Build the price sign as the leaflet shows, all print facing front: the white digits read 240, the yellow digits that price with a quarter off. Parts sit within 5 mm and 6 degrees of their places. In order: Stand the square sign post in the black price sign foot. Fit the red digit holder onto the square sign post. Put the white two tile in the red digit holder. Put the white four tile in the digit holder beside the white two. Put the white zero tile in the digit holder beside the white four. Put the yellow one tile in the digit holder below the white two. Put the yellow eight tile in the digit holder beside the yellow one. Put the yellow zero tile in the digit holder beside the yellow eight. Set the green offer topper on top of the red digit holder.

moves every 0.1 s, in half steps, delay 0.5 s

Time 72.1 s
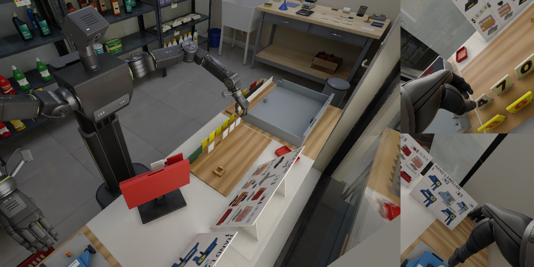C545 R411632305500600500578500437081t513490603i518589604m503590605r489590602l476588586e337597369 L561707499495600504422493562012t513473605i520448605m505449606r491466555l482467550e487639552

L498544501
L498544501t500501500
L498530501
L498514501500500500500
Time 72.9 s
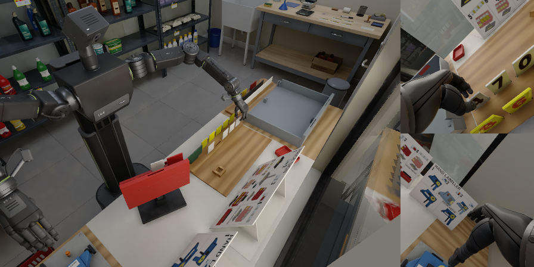C545 R411632305500600500578500437081t513490603i518589604m503590605r489590602l476588586e337597369 L561714499495600504422493563015t513474605i520447605m505447606r491466555l482467550e488640550

hold
Lt500495500i500505500m500506499
Lt500495500i500505500m500506499
Lt500495500i500505500m500506500
Lt500495500i500505500
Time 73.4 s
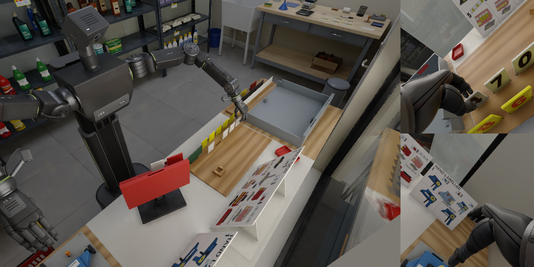C545 R411632305500600500578500437081t513490603i518589604m503590605r489590602l476588586e336597369 L561715499495600505422493563015t512475605i520447605m505447606r491466555l482467550e488641550

Lt500497499i500501500m500501499
Lt501492497i499502499m500503498r500500499l501500499
Lt501489496i499503498m499504497r500500497l501500498
hold
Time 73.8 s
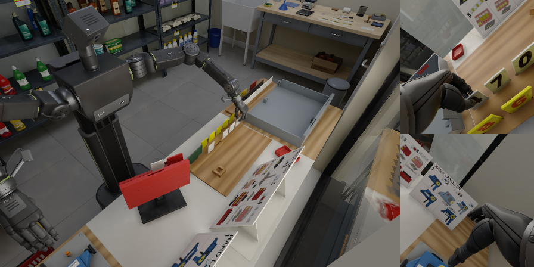C545 R411632305500600500578500437081t513490603i518589604m503590605r489590602l476588586e337597369 L561715499495600505422493563003t513469605i520453605m505454605r491466555l482467550e488641550

L498488501t501490497i499505498m499506497l501500498
L498470501r500500498l501500498
L493448499r500500498
L488430497501500502500r500500498l500500498
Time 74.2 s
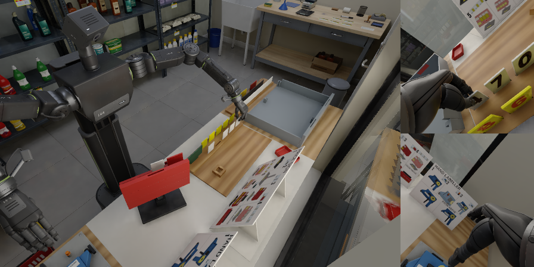C545 R411632305500600500578500437081t513490603i518589604m503590605r489590602l476588586e337597369 L561715499495600505422493563001t513468605i520455606m506455606r491466555l482467550e488641550

L475412494504502505500
L463396490507502510500r500500498l500500498
L450382485509502511500
L443374484510502513500e489472514
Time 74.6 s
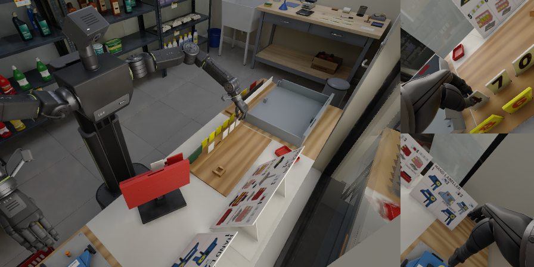C545 R411632305500600500578500437081t513490603i518589604m503590605r489590602l476588586e337597369 L561712499495600505422493563000t512468605i519455605m505455605r491466552l483467547e488641550

L436372480511504515500r500499498l500499499e494466505
L434374475512504517500
L427380464512504517500
L422390452512504517500
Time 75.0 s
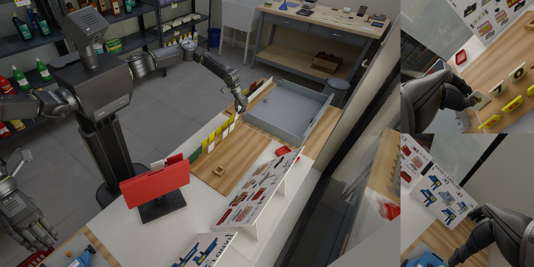C545 R411632305500600500578500437081t513490603i518589604m503590605r489590602l476588586e336597369 L557698497492599507423489563000t513468605i519455605m505455605r492466550l482467545e486638554

L413404438509504511500
L408418425502506505500r500499499l500499499
L405434413497508499500e506458475
L401448406494510496500e506454473
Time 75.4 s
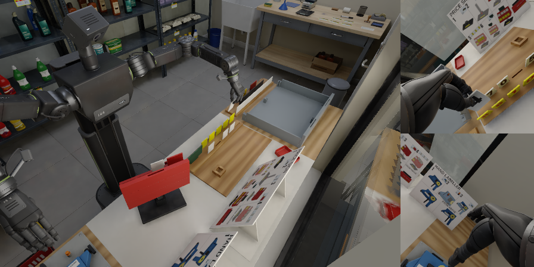C545 R411632306500600500578500437081t513490603i518589604m503590605r489590602l476588586e337597369 L547678494485598512425480563000t513468605i519455605m505456605r492466548l482466544e484633556

L401462400494510496500e509452465
L401474395492508497500e513456455
L404482392492508497500e515456445
L403486390492508497500e515454436
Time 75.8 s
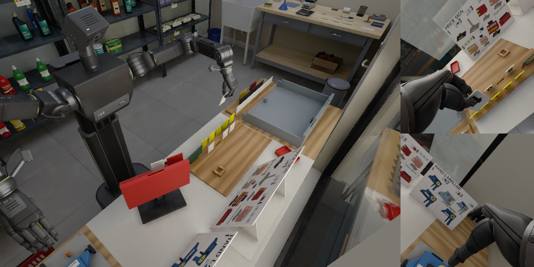C545 R411632305500600500578500437081t513490603i518589604m503590605r489590602l476588586e337597369 L534662483480597517428474564000t513468605i519455605m505456605r492465548l482465543e485628554

L403486390491508495500
L401486391491508495500
L402486393491508495500
L404486392492508497500e506450405
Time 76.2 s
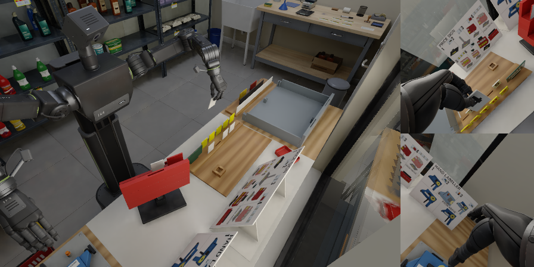C545 R410632305500600500578500437081t513490603i518589604m503590605r489590602l476588586e337597369 L518656467484598514430478569000t513468605i519455605m505456605r492465547l482465543e486621549

L404486392492508497500t500490496r500499500e499448400
L403486390492510497500e494450393
L403486390491510495500e488456389
L403486390491508495500e482460385
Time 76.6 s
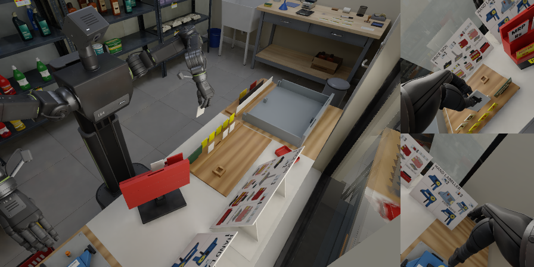C545 R411632305500600500578500437081t513490603i518589604m503590605r489590602l476588586e337597369 L503654448488599511433484572000t513468605i519455605m505456605r492465547l482465543e489613538

L404488392489508496500e475464384
L402488393489508496500e468468383
L404488392491510495500e461474384
L406488391491510495500e454480382
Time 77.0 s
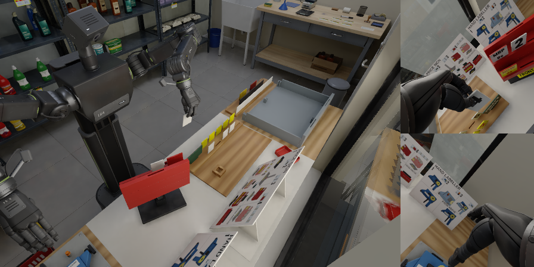C545 R410632305500600500578500437081t513490603i518589604m503590605r489590602l476588586e336597369 L488651430491599508436488576000t512468604i519455605m505456605r492464547l482465543e489605522

L407490388491510495500e447486381
L410492387495508498500e440496380
L417498382500508500500e435510373
L428506377508508503500e428526368
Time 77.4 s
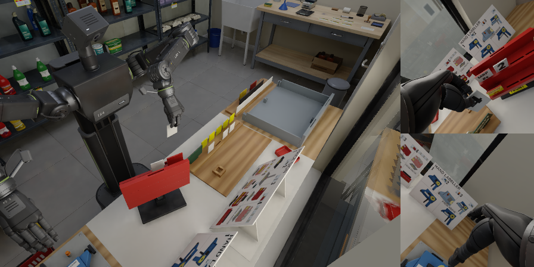C545 R410632305500600500578500437081t513490603i518589604m503590605r489590602l476588586e336597369 L473649412495600504439493579000t512468604i519455605m505456605r492464547l482465543e486598503

L443524387505506502500
L461544417495506498500e463542418
L476556451484504494500e487536456
L487554482481502491500
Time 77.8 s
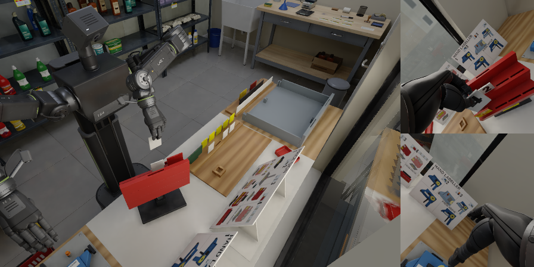C545 R410632305500600500578500437081t513490603i518589604m503590605r489590602l476588586e336597369 L459647393498600502443497582000t512468604i519455605m505456605r492464547l482465543e478595484

L494548496484500494500
L497540503
L496530502
L498520501
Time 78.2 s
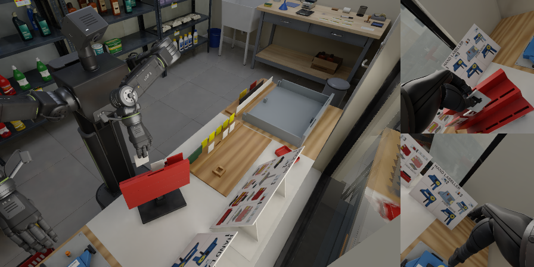C545 R410632305500600500578500437081t513490603i518589604m503590605r489590602l476588586e336597369 L451652375498600504446495584000t512468604i519455605m505456605r492464547l482465543e468600465

L499508503
hold
hold
L500498504
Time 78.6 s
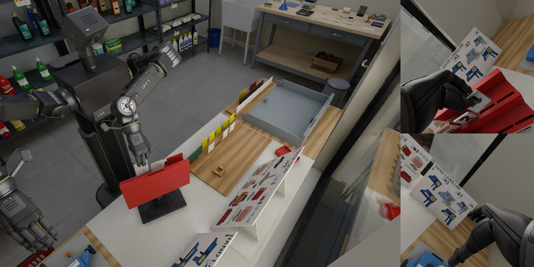C545 R410632305500600500578500437081t513490603i518589604m503590605r489590602l476588586e336597369 L450659373501600496446504584000t512468604i519455605m505456605r492464547l482465543e468603463

hold
hold
hold
L502500505
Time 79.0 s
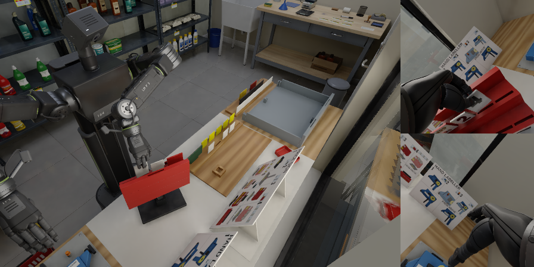C545 R410632305500600500578500437081t513490603i518589604m503590605r489590602l476588586e336597369 L450661373501600496446504584000t512468604i519455605m505456605r492464547l482465543e469604463

hold
hold
L500498504
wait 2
L500500504500510500500
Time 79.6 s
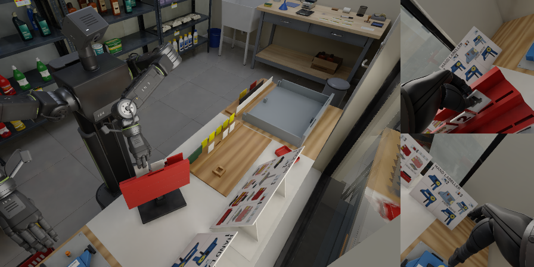C545 R410632305500600500578500437081t513490603i518589604m503590605r489590602l476588586e336597369 L450661373501600496446504584000t512468604i519455605m505456605r492464547l482465543e469604463

L501500506499520498500
L501502506499524498500
L502500505500520500500t500490497i500504499m500506497
L501502506
L500504504
hold
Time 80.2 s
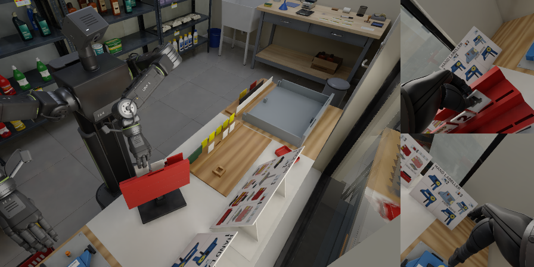C545 R410632305500600500578500437081t513490603i518589604m503590605r489590602l476588586e336597369 L450661373501600496447504585000t512468604i519455605m505456605r492464547l482465543e469604463

hold
hold
hold
hold
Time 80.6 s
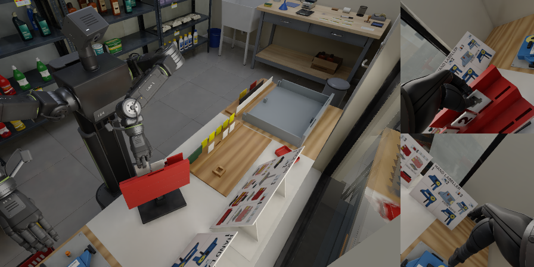C545 R410632305500600500578500437081t513490603i518589604m503590605r489590602l476588586e336597369 L450662374501600496457504590000t512468605i520455605m505456605r492464547l482465543e472605465

hold
L500496504
hold
hold
L500498504
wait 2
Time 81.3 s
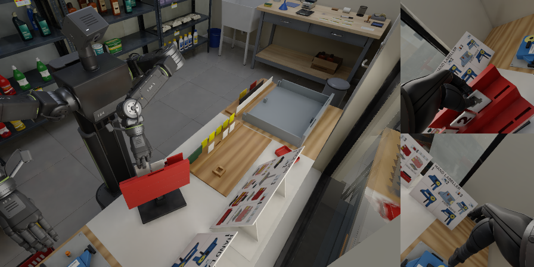C545 R410632305500600500578500437081t513490603i518589604m503590605r489590602l476588586e336597369 L450662374501600496457504590000t512468605i520455606m505456605r492464547l482465543e472606465

hold
L499500503
L499504503
L499508503
L499510503
L499512503
Lt501490497i498505498
hold
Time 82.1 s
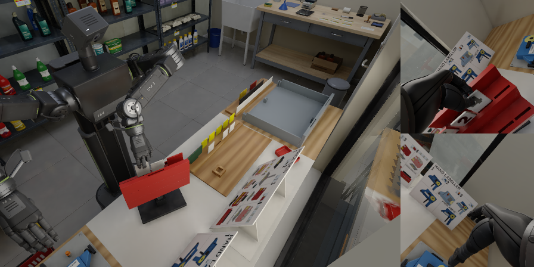C545 R410632305500600500578500437081t513490603i518589604m503590605r489590602l476588586e336597369 L450662374501600496457504590000t512468605i520455606m505456605r492464547l482465543e472605465

hold
hold
L500512504497498499500
L500522504e500504496
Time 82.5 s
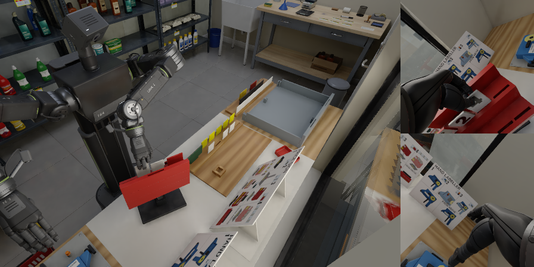C545 R410632305500600500578500437081t513490603i518589604m503590605r489590602l476588586e336597369 L450664374501600496457504590000t512468605i520455606m505456605r492464547l482465543e472606465

L500528504e500506496
L500522504498500501500
L500514504
hold
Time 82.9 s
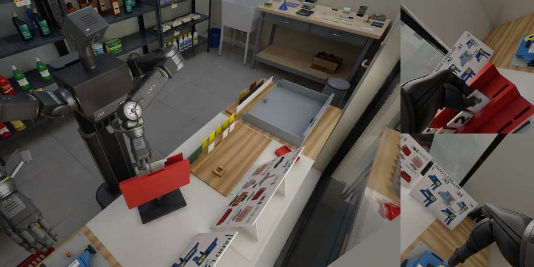C545 R410632305500600500578500437081t513490603i518589604m503590605r489590602l476588586e336597369 L450665374501600496457504590000t512468605i519455605m505456605r492464547l482465543e472607464

hold
hold
Lt501495498i500502499m500503498
Lt499500500i500501500m500501500
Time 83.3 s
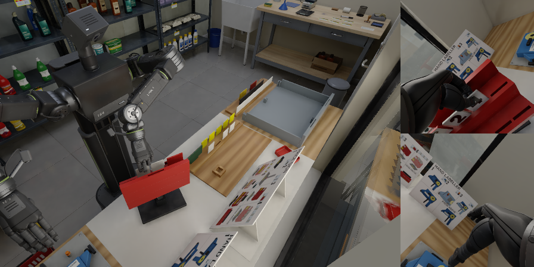C545 R410632305500600500578500437081t513490603i518589604m503590605r489590602l476588586e336597369 L450668374501600495457505590000t512468605i519455605m505456605r492464547l482465543e472607464

Lt500501500i500499500m500499500
Lt500501500i500498500m500498500
Lt500502500i500497500m500497500
Lt500503500i500497500m500497500
Lt500504500i500495500m500495500r500500501l500501503
Lr500503503
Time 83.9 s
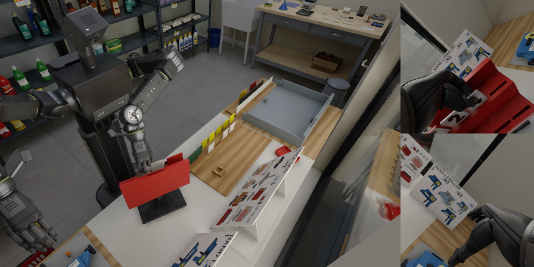C545 R410632305500600500578500437081t513490603i518589604m503590605r489590602l476588586e336597369 L450669374501600495457505590001t512469605i520455606m506455606r492464547l482465543e473608464

Lt500501500r500502505l501502505
Lr500501503l500500503
L500488504r500500502l500500502
L500468504r500500502l500500501
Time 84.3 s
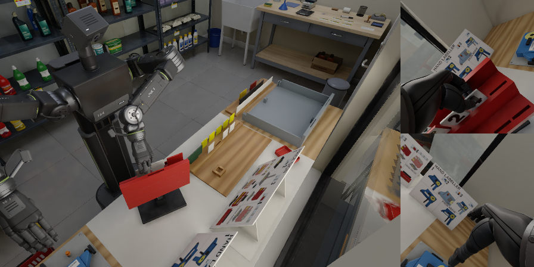C545 R410632305500600500578500437081t513490603i518589604m503590605r489590602l476588586e336597369 L450669374501600495457505590007t512471605i520452605m506452605r492464547l482465543e473608464

L506454513l500500501
L514454531499498498500r500500502
L529470561497494497500r500500502l500500501
L545494592497492497500l501501501e540476576
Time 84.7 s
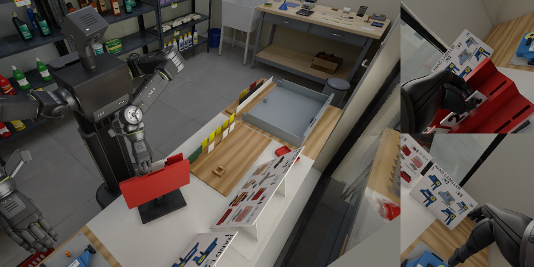C545 R410632305500600500578500437081t513490603i518589604m503590605r489590602l476588586e336597369 L450669374501600495457505590012t512473605i520448605m506449605r492466552l482466548e473608464

L556514615497490497500l501501501e550480594
L561524628498490496500r500500501e552488602
L565528631498488496500e552498608
L567530630498488496500e550508611
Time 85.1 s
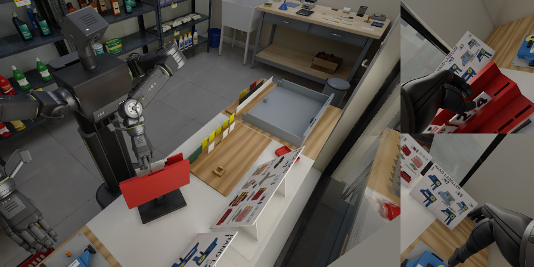C545 R410632305500600500578500437081t513490603i518589604m503590605r489590602l476588586e336597369 L451663376501600495456505590012t512473605i520448605m506449605r492466554l482466549e473605466

L571532626498488495500e545516616
L574534622498488495500e541526617
L581538617498488495500e536536620
L587542612495486494500e530546622
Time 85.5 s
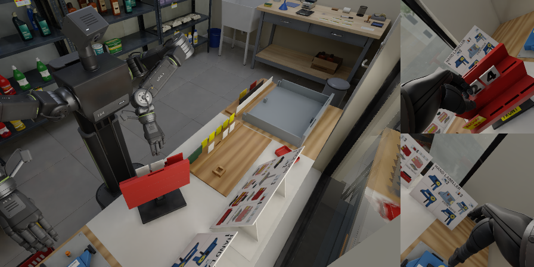C545 R410632305500600500578500438081t513490603i518589604m503590605r489590602l476588586e336597369 L460665394504600492452509587012t512473605i520448605m506449605r492466555l482467550e481602481

L593546605492486492500e523554621
L598550597491486491500e521576620
L603552588491486491500e515590618
L607554584491486489500e505600616
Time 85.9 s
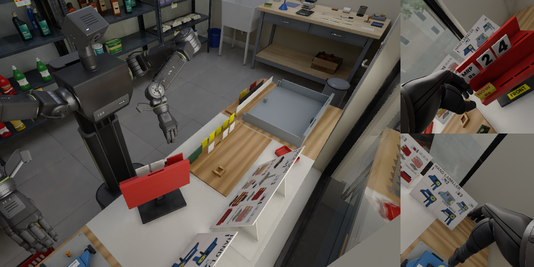C545 R410632305500600500578500438081t513490603i518589604m503590605r489590602l476588586e336597369 L472670414507599490446512583012t512473605i520448605m506449605r492466556l482467550e488604500

L608556581491486491500e494598610
L608554581492486492500e483588604
L607554584498484496500e476570589
L608552585504484505500
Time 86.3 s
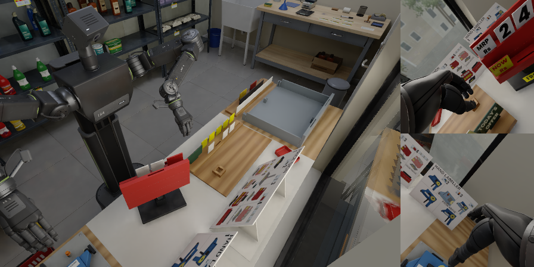C545 R410632305500600500578500438081t513490603i518589604m503590605r489590602l476588586e336597369 L487677431512598486441518578012t512473605i520448605m506449605r492466556l482467550e493612521

L607552584512484512500
L607550584515486519500
L605548584516486521500
L604548587516486521500
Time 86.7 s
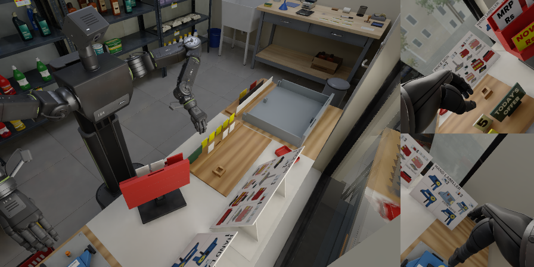C545 R411632305500600500578500437081t513490603i518589604m503590605r489590602l476588586e336597369 L505686444518597483436525573012t512473605i520448605m506449605r492466556l482467550e492628540

L592544579514486518500
L576538567513488514500
L552532547509492509500e506512493
L529528526e507514490
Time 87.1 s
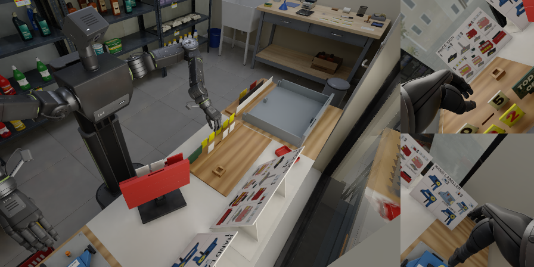C545 R411632305500600500578500437081t513490603i518589604m503590605r489590602l476588586e337598369 L523695458512599490429515568012t512473605i520448605m506449605r492466556l482467550e488635550

L512524512e503514497
L502514504502500499500
hold
hold
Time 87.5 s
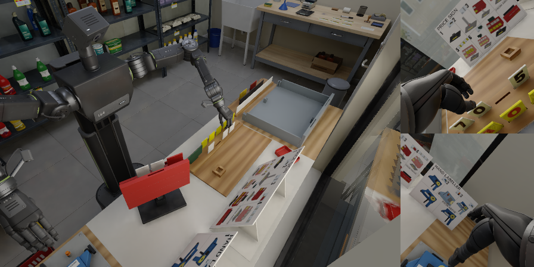C545 R411632305500600500578500437081t513490603i518589604m503590605r489590602l476588586e337598369 L538703471501600498423502564012t512473605i520448605m506449605r492466556l482467550e487636551

hold
hold
hold
L497498499
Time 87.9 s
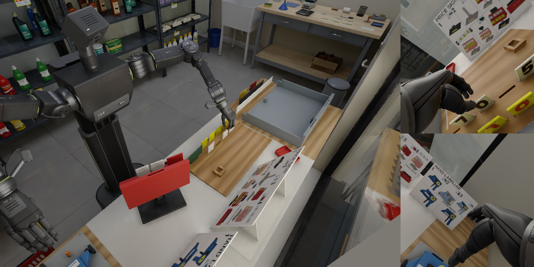C545 R411632305500600500578500437081t513490603i518589604m503590605r489590602l476588586e337597369 L540707473500600500422500563012t512473605i520448605m506449605r492466556l482467550e488638551

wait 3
L498516501t500502500i500499500m500498500
L498534501
L498546501i500499500
L498544501
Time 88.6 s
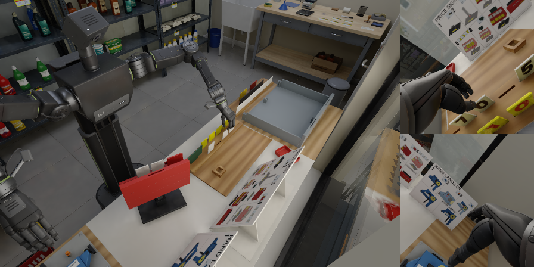C545 R411632305500600500578500437081t513490603i518589604m503590605r489590602l476588586e337597369 L540707473500600500422500563012t512473605i520448605m506449605r492466556l482467550e488638550

L498532501
hold
hold
hold
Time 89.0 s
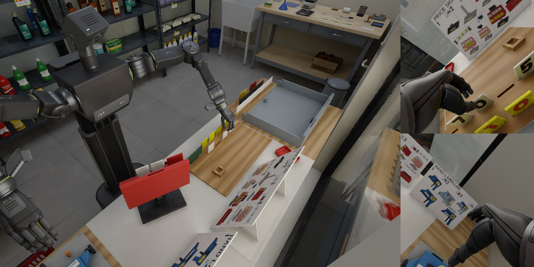C545 R411632305500600500578500437081t513490603i518589604m503590605r489590602l476588586e337597369 L540710473500600500422500563015t512475605i520447605m506447605r492466556l482467550e488639550

hold
Lt500493500i500505500m500505500
hold
Lt500493500i500506500m500506500
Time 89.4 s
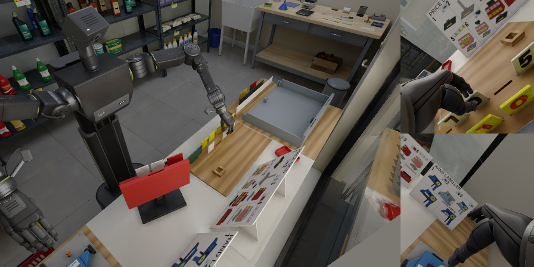C545 R411632305500600500578500437081t513490603i518589604m503590605r489590602l476588586e337597369 L540715472500600500422500563016t512475605i520447605m506447605r492466556l482467550e489640548

Lt500493500i500506500m500506500
Lt500494500i500506500m500506500
Lt501496498i500503499m500501499
Lt501491497i499503498m499502498r500500499
Lt502487495i499504498m499504497r500500497l500500498
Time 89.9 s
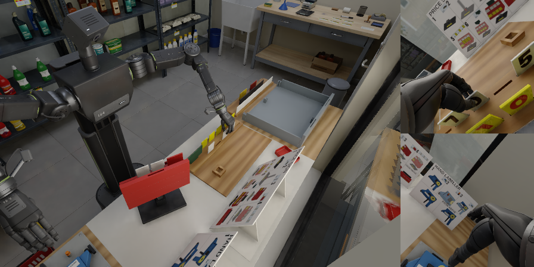C545 R411632305500600500578500437081t513490603i518589604m503590605r489590602l476588586e337598369 L540715472500600500422500563006t512470605i520451606m506451605r492466556l482467550e489640548

L498488501t501489496i499504498
L498470501t501489496i499506498m500505498l501500498
L494450496r500500498l501500498
L484440488498502501500
